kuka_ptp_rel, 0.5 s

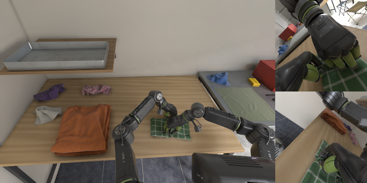R joints 86 35 -83 99 102 -60 -24, 452 -21 15, 0 2 -100, 9 100 2, 0, tips 16 47 120, 20 61 125, 4 62 125, -13 59 122, -28 59 109. L joints 83 11 -72 57 105 -76 -52, 554 -32 15, 0 -2 -100, 8 100 -2, 0, tips 17 -46 121, 20 -60 125, 4 -60 124, -12 -57 122, -28 -59 109. Torso joints 237. Base. Camera -47 225 777, 76 -6 -65, -6 -100 1

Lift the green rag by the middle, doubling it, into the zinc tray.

R: PTP_REL {A1 0.97, A2 -0.05, A3 0.73, A4 0.13, A5 0.65, A6 -1.03, A7 0.58}
R: SET_ring({ring_x 0.7, ring_y -1.2, ring_z 0.8})
L: PTP_REL {A1 0.96, A2 0.10, A3 0.51, A4 0.45, A5 0.15, A6 -0.86, A7 0.90}
L: SET_thumb({thumb_x -0.3, thumb_y -1.0, thumb_z 0.1})
L: SET_ring({ring_x 0.0, ring_y 1.8, ring_z 0.0})
L: SET_little({little_x 0.0, little_y 1.6, little_z 0.0})
